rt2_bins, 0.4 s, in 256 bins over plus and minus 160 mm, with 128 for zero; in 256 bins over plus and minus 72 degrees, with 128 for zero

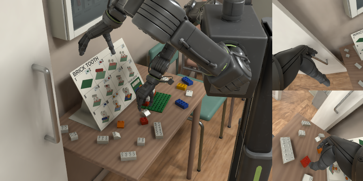R 331 -230 98, 0 0 -100, 70 72 0, 33, tips 13 8 104, 12 70 105, 6 37 62, -9 34 55, -18 33 50. L 471 52 518, 0 0 -100, -100 0 0, 81, tips 13 10 103, 18 -89 104, 3 -90 105, -11 -90 102, -24 -88 86. Base. Camera 248 1093 1058, 8 -83 -55, -100 -10 0

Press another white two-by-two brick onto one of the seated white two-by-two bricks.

0 131 198 116 128 128 176 152 128 128 128 128 128 128 128 128 128 128 128 128 128 128 128 128 128 128 128 128 128 0 128 128 128 128 128 128 128 128 128 128 128 128 128 128 128 128 128 128
